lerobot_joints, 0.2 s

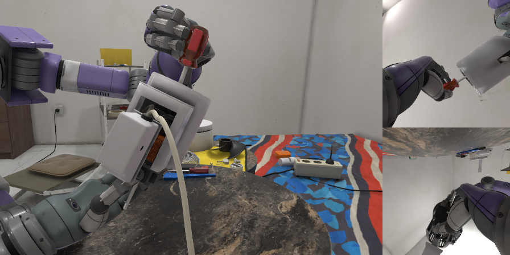R joints 83 1 -27 68 -52 52 -48, 701 108 239, 55 46 69, -41 88 -26, 75, tips 23 4 124, 21 95 126, 5 94 125, -12 93 121. L joints 115 55 -48 89 144 -38 -129, 729 169 399, 89 -43 -13, 37 87 -33, 19, tips 14 -29 124, 23 -64 125, 6 -64 125, -10 -43 55. Torso joints 52. Camera 960 -124 375, -60 77 -23, 79 62 2
{"right_j1.pos": 83.1, "right_j2.pos": 1.4, "right_j3.pos": -26.6, "right_j4.pos": 68.3, "right_j5.pos": -51.8, "right_j6.pos": 52.4, "right_j7.pos": -48.1, "right_grip.pos": 79, "right_thumb_x.pos": 23.2, "right_thumb_y.pos": 4.3, "right_thumb_z.pos": 124.3, "right_index_x.pos": 21.5, "right_index_y.pos": 95.2, "right_index_z.pos": 125.5, "right_middle_x.pos": 4.6, "right_middle_y.pos": 94.4, "right_middle_z.pos": 125.2, "right_ring_x.pos": -12.3, "right_ring_y.pos": 93.2, "right_ring_z.pos": 121.4, "left_j1.pos": 115.1, "left_j2.pos": 55.5, "left_j3.pos": -48.0, "left_j4.pos": 88.5, "left_j5.pos": 143.9, "left_j6.pos": -37.8, "left_j7.pos": -129.3, "left_grip.pos": 20, "left_thumb_x.pos": 13.9, "left_thumb_y.pos": -29.5, "left_thumb_z.pos": 124.1, "left_index_x.pos": 23.4, "left_index_y.pos": -63.5, "left_index_z.pos": 125.3, "left_middle_x.pos": 6.2, "left_middle_y.pos": -63.7, "left_middle_z.pos": 124.5, "left_ring_x.pos": -10.1, "left_ring_y.pos": -43.1, "left_ring_z.pos": 55.3, "t1.pos": 51.6}

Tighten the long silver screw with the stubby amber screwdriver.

{"right_j1.pos": 83.3, "right_j2.pos": 1.2, "right_j3.pos": -26.5, "right_j4.pos": 68.0, "right_j5.pos": -51.6, "right_j6.pos": 52.4, "right_j7.pos": -48.4, "right_grip.pos": 63, "right_thumb_x.pos": 19.5, "right_thumb_y.pos": 63.4, "right_thumb_z.pos": 106.3, "right_index_x.pos": 20.6, "right_index_y.pos": 56.7, "right_index_z.pos": 122.4, "right_middle_x.pos": 4.9, "right_middle_y.pos": 74.2, "right_middle_z.pos": 123.2, "right_ring_x.pos": -12.2, "right_ring_y.pos": 84.2, "right_ring_z.pos": 121.7, "left_j1.pos": 110.3, "left_j2.pos": 45.3, "left_j3.pos": -34.9, "left_j4.pos": 73.7, "left_j5.pos": 144.9, "left_j6.pos": -59.8, "left_j7.pos": -138.8, "left_grip.pos": 4, "left_thumb_x.pos": 19.9, "left_thumb_y.pos": -44.5, "left_thumb_z.pos": 120.1, "left_index_x.pos": 22.4, "left_index_y.pos": -54.5, "left_index_z.pos": 122.3, "left_middle_x.pos": 6.0, "left_middle_y.pos": -58.3, "left_middle_z.pos": 122.7, "left_ring_x.pos": -10.1, "left_ring_y.pos": -43.1, "left_ring_z.pos": 55.2, "t1.pos": 52.8}
